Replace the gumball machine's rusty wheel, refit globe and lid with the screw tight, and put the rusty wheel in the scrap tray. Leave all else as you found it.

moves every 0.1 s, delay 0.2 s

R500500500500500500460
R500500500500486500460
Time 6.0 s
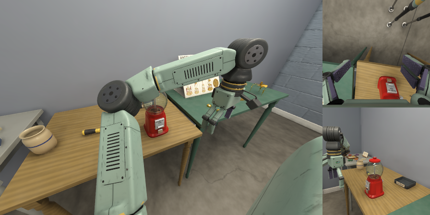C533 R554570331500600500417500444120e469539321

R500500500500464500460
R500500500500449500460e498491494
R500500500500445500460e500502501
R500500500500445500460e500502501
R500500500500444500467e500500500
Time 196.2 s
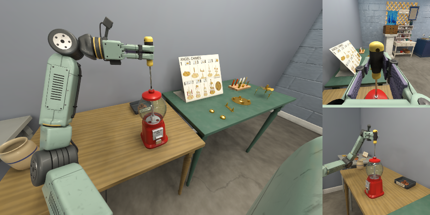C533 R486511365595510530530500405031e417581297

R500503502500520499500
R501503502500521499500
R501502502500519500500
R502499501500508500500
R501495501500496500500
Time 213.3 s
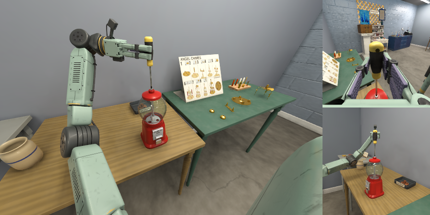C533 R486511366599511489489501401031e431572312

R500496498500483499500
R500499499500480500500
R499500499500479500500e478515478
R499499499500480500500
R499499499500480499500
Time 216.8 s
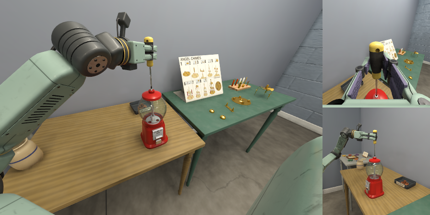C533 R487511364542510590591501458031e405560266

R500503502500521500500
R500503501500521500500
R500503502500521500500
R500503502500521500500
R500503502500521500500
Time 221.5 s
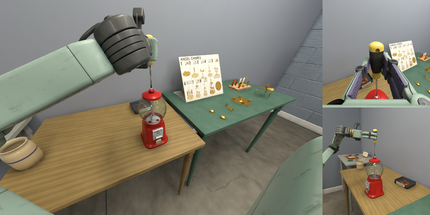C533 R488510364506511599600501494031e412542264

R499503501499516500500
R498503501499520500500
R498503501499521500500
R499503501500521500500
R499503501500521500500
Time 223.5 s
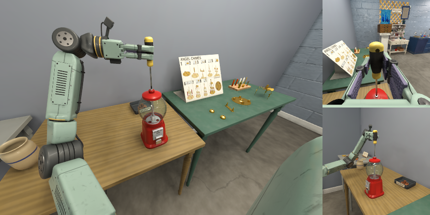C533 R486511366597512520520502402031e421579302

R502502501499519500500
R502499500500508500500
R501496500500497499500
R500494499500487498500
R500496499500482499500
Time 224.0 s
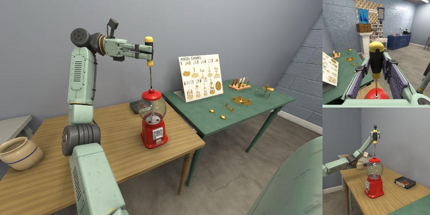C533 R486511366599513489489501401031e432571312

R499499499500480500500
R499500499500480500500
R500500499500480500500
R500500499500480500500
R499500499500480500500e482505476
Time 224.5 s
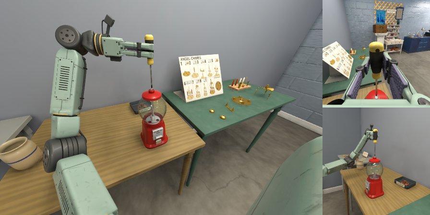C533 R487510366597511520520501402031e421577302

R499500499500480500500
R500500499500480500500
R500500499500480500500
R500499499500480500500
R501499498500480500500
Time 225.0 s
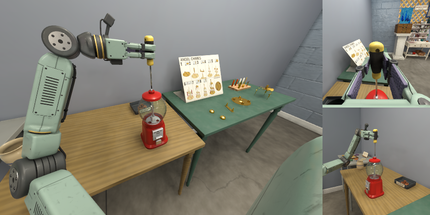C533 R487510365583511554554501416031e412579289

R501500499500480500500
R500500499500480500500
R500500499500480500500
R501500499500480500500e500466472
R501500499500480499500
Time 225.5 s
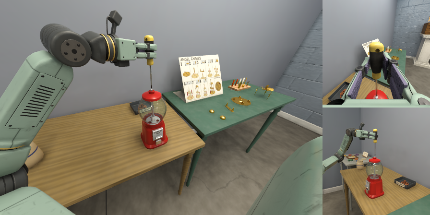C533 R487510365558511581581501441031e405568272

R501500499499480499500
R501500499500480500500
R501500499500480500500e513469500
R500501500500483500500e511482514
R500501500500487499500e509490518
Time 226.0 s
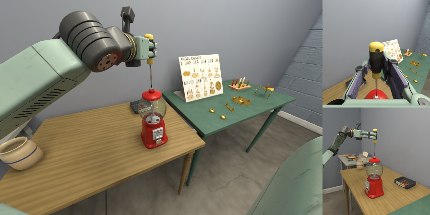C533 R487509364525511596597501474031e408547260

R500501500500493499500
R501500499500497500500
hold
R500500500
hold
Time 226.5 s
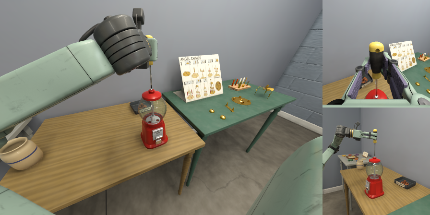C533 R488510364506511599600501494031e412542265

R500503500
R500506500499502500500
R500506501499509500500
R499504501499516500500
R499502501499520500500
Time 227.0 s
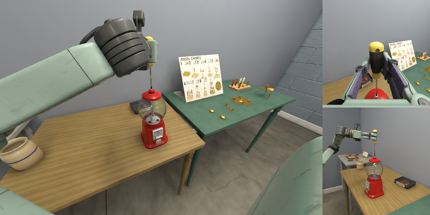C533 R488511364508511599600501492031e411542265

R499502501499520500500
R499502501500521500500
R499502501500521500500e495540517
R499502501500521500500
R500502502500521500500
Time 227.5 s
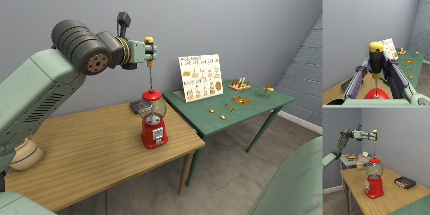C533 R487511364542511590591501458031e405560267

R500502502500521500500
R500502502500521500500
R500503501500521500500
R500503501500520500500
R501503502500521500500
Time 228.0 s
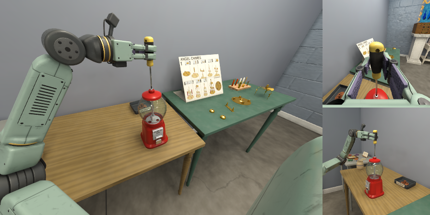C533 R487511365572512568569501427031e407576280

R501503502500521500500
R501503502500521500500
R501503502500521500500
R501503502500521500500
R501503502500521500500
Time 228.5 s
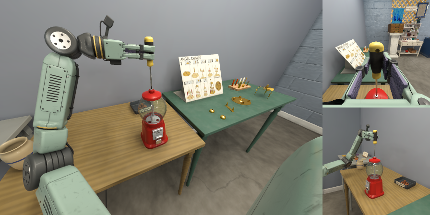C533 R486511365592512538538502407031e415581295

R501503501500520499500
R501503501500520499500
R502503501499521499500
R502502501499519500500
R502499501499509499500
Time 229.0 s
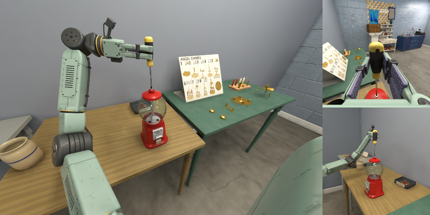C533 R486511366599512502501502400031e426576308

R501495500499497499500
R500494499500487499500
R500496498500482499500
R499499499500480500500
R499500499500480500500
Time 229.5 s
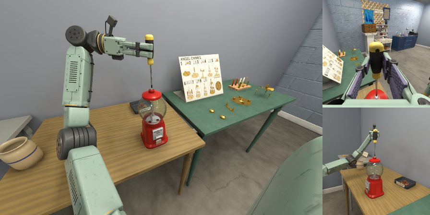C533 R487509366599512501501501400031e429572310

R500500499500480500500
R500499499500480500500
R500500499500480500500e482505476
R500500499500480500500
R500500499500480500500
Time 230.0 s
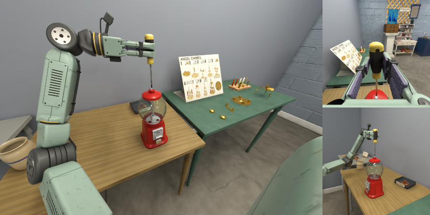C533 R487509365592512537538501407031e417578297

R500499498500480500500
R500500499500480500500
R500500499500480500500
R500500499500481500500
R500500499500480500500e492475470
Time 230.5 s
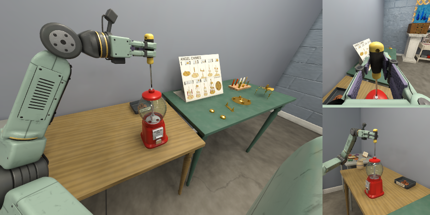C533 R487509365572512569569501428031e408574282

R501500499500480500500
R501500499500480500500
R501500499500479500500
R501500499500479500500
R501500499500480500500
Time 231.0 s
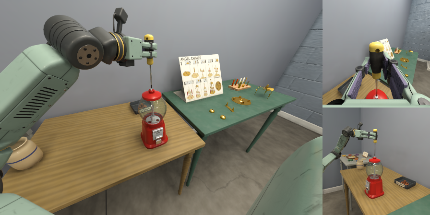C533 R487510365542512590590501457031e405560266

R500500499500481500500e512471500
R500500499500483499500e511483514
R501501500500487499500e509491519
R501501500500493500500
hold
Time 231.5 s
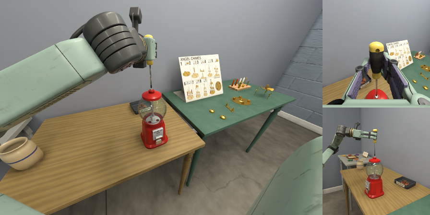C533 R488510364510511599599501490031e410543263

hold
hold
R500504500
R500507500499501500500
R499506501499508500500
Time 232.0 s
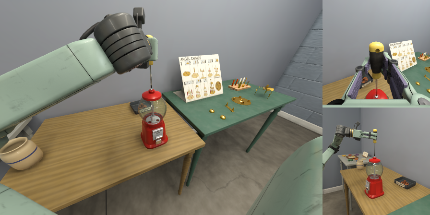C533 R488510364506511599600501494031e412542265

R499504501499516500500
R498502501500520500500
R499502501500521500500
R499502502499521500500
R499502502499521500500
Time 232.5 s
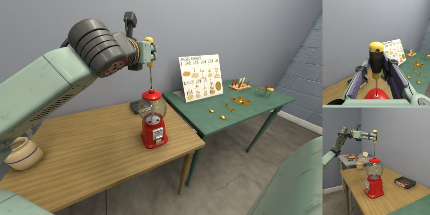C533 R487512364528511595596501472031e407553266

R500502501500521500500
R500503501500521500500
R500503501500521500500e507531529
R500503502500521500500
R500503502500521500500
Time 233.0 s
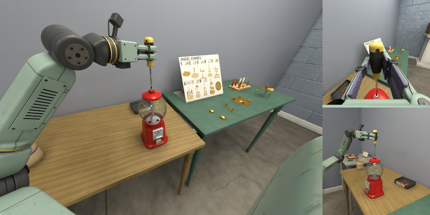C533 R487511365561512579579501439031e405570274

R500503502500521500500
R501503502500521500500
R501503502500521500500
R501503502500521500500
R501503502500521499500
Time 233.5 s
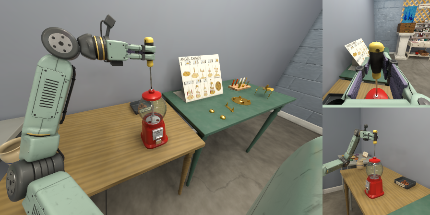C533 R487511365585512551551502414031e412580289

R501503501500521499500
R501503501500520500500
R502503502500520500500
R502503502499521499500
R501503502499521499500
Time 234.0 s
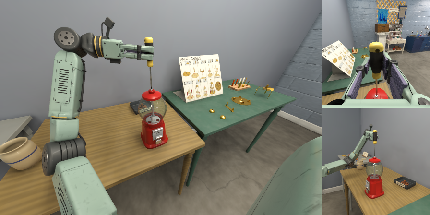C533 R486511366598512516516502401031e421579303

R502502501499519499500
R502499500500509499500
R501495500500497499500
R500494499500487499500
R500496499500482499500
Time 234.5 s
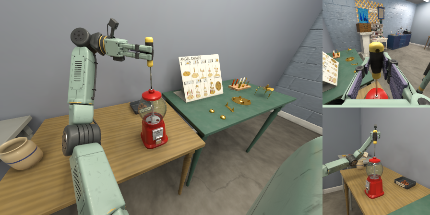C533 R487511366599513490490501401031e432571313

R500499499500480499500
R499499499500480500500
R500500499500480500500
R500500499500480500500e481508477
R499500499500480500500
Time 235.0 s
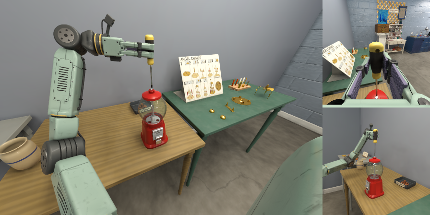C533 R487510366596512523523501403031e422577303

R499500499500480500500
R500500499500480500500
R500499499500480500500
R500500499500480500500
R500500498500480500500
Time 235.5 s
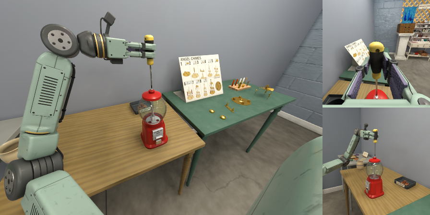C533 R487510365581512557557501418031e412578289

R501500498500480500500
R501500499500480500500e492473469
R501500499500480500500
R500500499500479500500
R500499499500480500500
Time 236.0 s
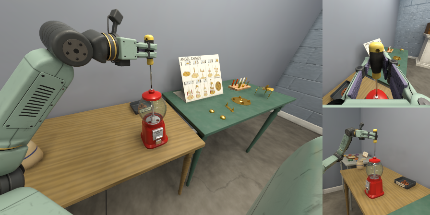C533 R487510365555512583583501444031e405568272

R501500499500480500500e508464483
R501500500500480499500
R501500500500480499500
R501500499500483500500e513473503
R501501498500487500500e509487513
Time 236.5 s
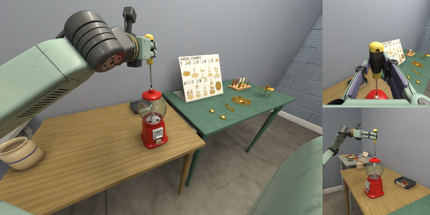C533 R487509365521511597598501478031e408548261

hold
R500501500500497500500
hold
R500500500
hold
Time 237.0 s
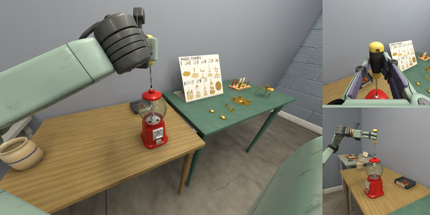C533 R488510364505511599600501494031e412541263

R500504500e498507506
R500507500499502500500e496513509
R500506501499509500500e490524506
R499504501499516500500e486534504
R498503501500520500500
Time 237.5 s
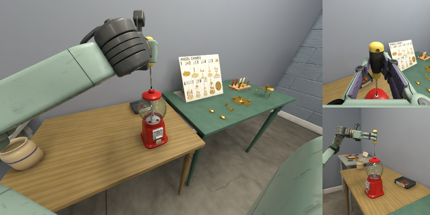C533 R488511364508512599600502492031e411543265

R499503502499521500500
R499503502499521500500
R499503502500521500500
R499503501500521500500
R500503502500521500500
